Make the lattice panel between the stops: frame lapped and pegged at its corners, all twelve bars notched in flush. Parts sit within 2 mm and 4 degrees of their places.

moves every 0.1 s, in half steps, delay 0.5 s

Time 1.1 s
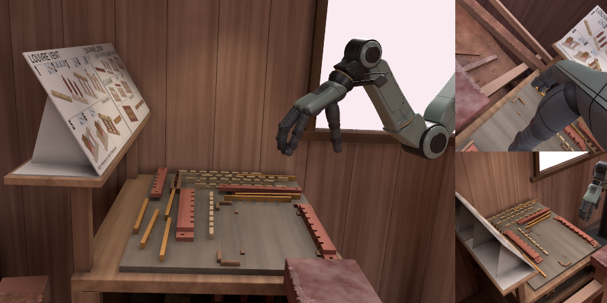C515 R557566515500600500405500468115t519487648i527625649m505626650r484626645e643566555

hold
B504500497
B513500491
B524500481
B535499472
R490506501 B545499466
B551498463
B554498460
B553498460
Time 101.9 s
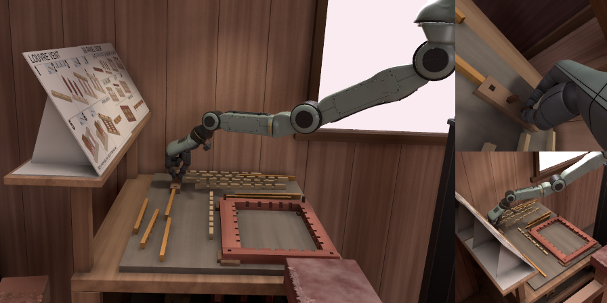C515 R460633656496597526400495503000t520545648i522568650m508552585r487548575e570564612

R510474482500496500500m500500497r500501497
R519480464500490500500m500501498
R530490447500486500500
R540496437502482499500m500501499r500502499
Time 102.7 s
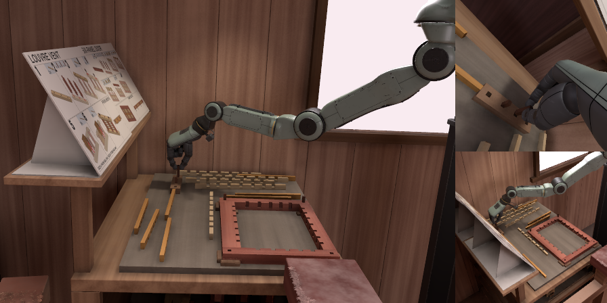C515 R462623652495597525400495499000t520545648i522568650m508553577r486550568e574571609

R555502409499474498500
R556502411497474499500
R556502411497474499500
R557502410499474498500
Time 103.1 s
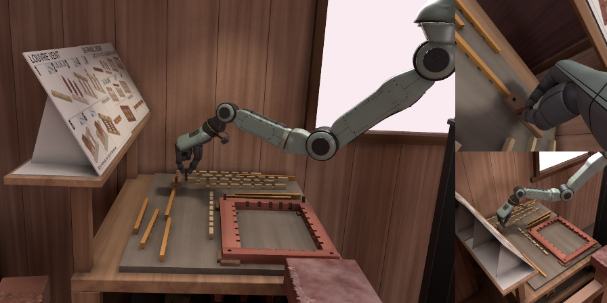C515 R471623637490596525401494484000t520545648i522568650m508554576r486552567e585586602

R559502414499474498500
R561502413499472496500
R563502414499472496500
R565502418499474498500
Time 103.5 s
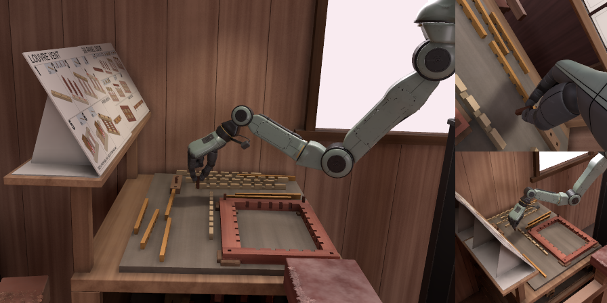C515 R484622617485596523407494465000t520545648i522568650m508554576r486552567e596596595

R567502419497474499500
R569502419497474499500
R570502421499472498500
R572502422499472498500
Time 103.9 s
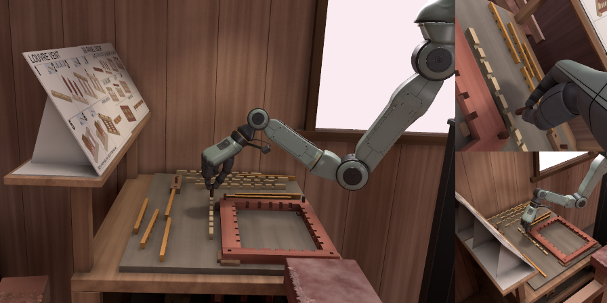C515 R497623597481596520415495447000t520545648i522568650m508554576r486552567e606603588

R573502424499474498500
R574502427499474498500
R576500427497474499500
R576500427497474499500
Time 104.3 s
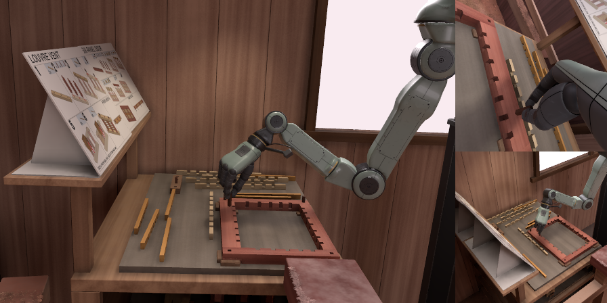C515 R514623577477596515429495430000t520545648i522568650m508554576r486552567e620609581

R576502427499472498500
R576502427499472498500
R577502429499474498500
R577502429499474498500
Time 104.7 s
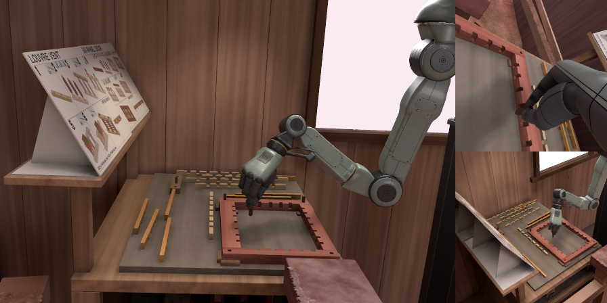C515 R528623563475596512443495418000t520545648i522568650m508554576r486552567e629612579

R576502427497474499500
R576502427497474499500
R573500430499474498500
R570500433499474498500
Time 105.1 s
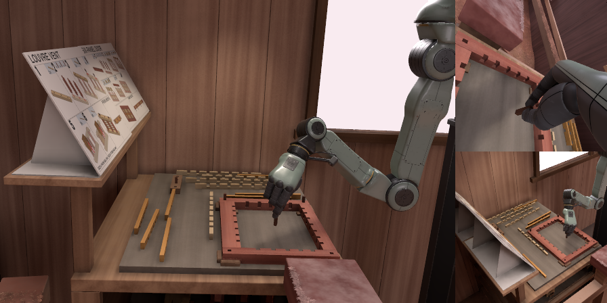C515 R545623547474596506460495408000t520545648i522568650m508554576r486552567e640614577

R560502443497478499500
R544502457497484499500
R527502474499490498500
R511500488
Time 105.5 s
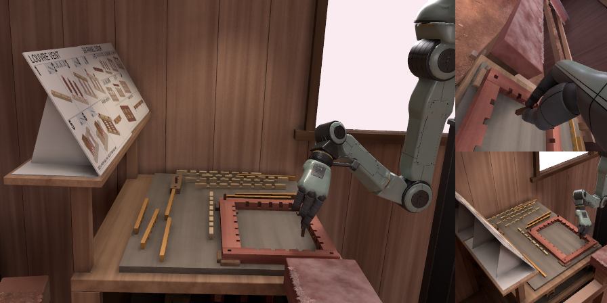C515 R562623531473596501479495402000t520545648i522568650m508554576r486552567e650614577

R503500497497498499500
R500500500
hold
R500504500497500499500
